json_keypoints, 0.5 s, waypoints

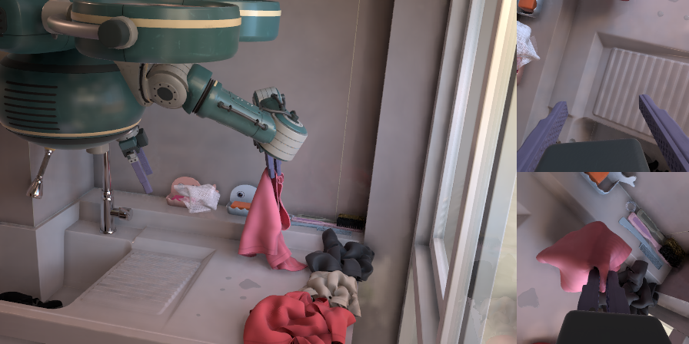R 407 -337 265, 44 -6 -89, 55 -77 32, 7. L 316 -25 233, 32 -27 -91, -90 -37 -21, 80. Camera -1011 -579 734, 93 19 -31, 22 -97 6
{"right": {"points": [353.4, -330.3, 372.8, 399.3, -326.5, 261.1, 414.1, -347.4, 269.8]}, "left": {"points": [277.7, 7.3, 342.4, 271.0, -43.8, 223.1, 361.4, -6.5, 243.9]}}

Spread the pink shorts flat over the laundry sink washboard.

{"right": {"points": [344.9, -320.3, 425.9, 386.3, -307.2, 313.6, 392.5, -326.1, 315.5]}, "left": {"points": [273.2, 8.4, 340.4, 267.4, -50.0, 224.4, 357.9, -12.4, 244.0]}}
